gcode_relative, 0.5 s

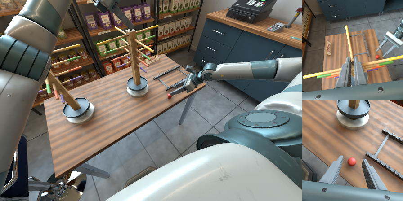R 513 -434 850, 49 36 -80, 59 -81 0, 56. L 718 -256 1211, 6 -63 -77, -100 -10 0, 9. Base. Camera 121 -41 1421, 54 -30 -79, -49 -87 0

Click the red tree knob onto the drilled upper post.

T1 G91 G1 X12.4 Y8.1 Z-37.1 A-0.2 B-0.4 C0.0 S56.3
T2 G91 G1 X0.0 Y0.0 Z0.0 A0.0 B0.0 C0.0 S0.0
